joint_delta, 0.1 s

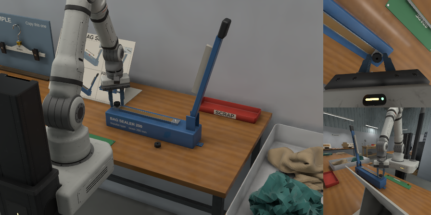R joints -8 26 126 -1 29 -32, 471 59 900, -1 -1 -100, -66 75 0, 33. Torso joints 521. Base. Camera -928 -828 1803, 78 38 -49, 43 -90 -1

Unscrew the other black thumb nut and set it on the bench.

R502498502502498816500 B500500500
